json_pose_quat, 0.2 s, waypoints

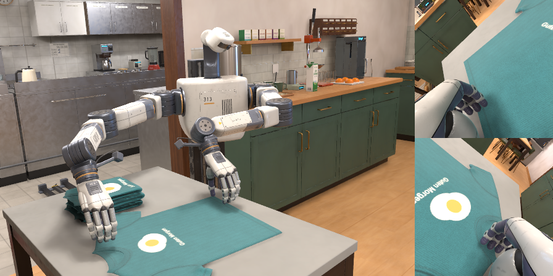R 708 -490 836, 0 0 -100, 94 33 0, 55, tips 15 12 125, 21 82 125, 4 82 125, -12 83 122, -27 84 109. L 585 -138 836, 1 0 -100, -94 -33 0, 55, tips 15 -12 125, 21 -82 125, 4 -81 125, -12 -83 122, -27 -84 109. Base. Camera 1698 -448 1313, -94 24 -24, 25 97 -4
{"right": {"position": [0.708, -0.490, 0.836], "rotation": [0.002, -0.578, -0.816, 0.000], "gripper": 0.055, "thumb": [0.015, 0.012, 0.125], "index": [0.021, 0.082, 0.125], "middle": [0.004, 0.082, 0.125], "ring": [-0.012, 0.083, 0.122], "little": [-0.027, 0.084, 0.109]}, "left": {"position": [0.585, -0.138, 0.836], "rotation": [0.001, -0.815, 0.579, -0.002], "gripper": 0.055, "thumb": [0.015, -0.012, 0.125], "index": [0.021, -0.082, 0.125], "middle": [0.004, -0.081, 0.125], "ring": [-0.012, -0.083, 0.122], "little": [-0.027, -0.084, 0.109]}, "base": [0.000, 0.000, 0.000]}

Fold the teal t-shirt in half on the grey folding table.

{"right": {"position": [0.709, -0.489, 0.828], "rotation": [-0.003, -0.577, -0.817, 0.002], "thumb": [0.015, 0.012, 0.124], "ring": [-0.012, 0.082, 0.122], "little": [-0.027, 0.085, 0.109]}, "left": {"position": [0.586, -0.138, 0.827], "rotation": [-0.001, -0.818, 0.576, 0.002], "gripper": 0.054, "little": [-0.027, -0.085, 0.109]}}
